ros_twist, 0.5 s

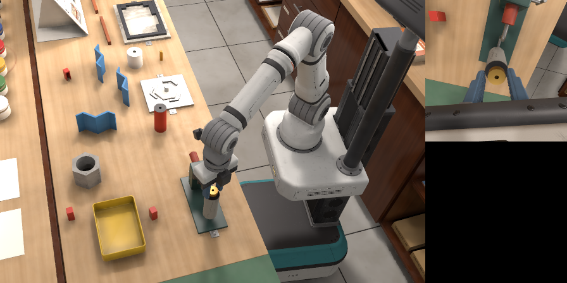R 440 339 156, 0 0 -100, -88 -48 0, 34. Camera 631 1062 1256, -15 -62 -77, -99 15 7

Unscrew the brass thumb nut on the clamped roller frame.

twist: {linear: {x: 0.001, y: 0.000, z: 0.000}, angular: {x: 0.00, y: 0.00, z: -2.09}}
gripper: {position: 0.034}
